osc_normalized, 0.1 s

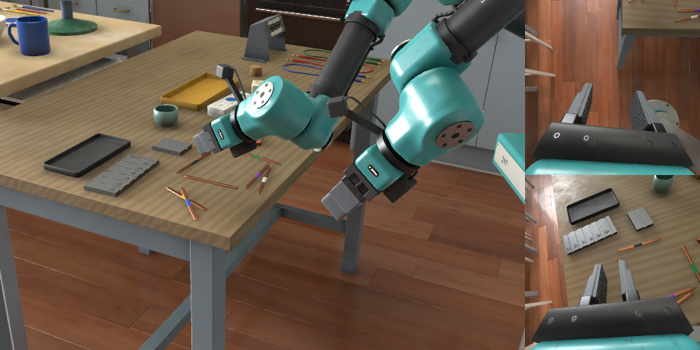R 796 39 898, 66 -50 -56, -60 -80 -1, 22. L 576 322 940, 53 -25 -81, -54 -84 -9, 59. Camera 710 1124 1370, -1 -90 -44, -100 0 4

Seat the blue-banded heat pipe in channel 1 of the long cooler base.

[-0.094, -0.106, 0.003, -0.005, 0.003, 0.015, 0.53, 0.114, -0.084, -0.026, -0.008, 0.034, -0.081, 0.14]
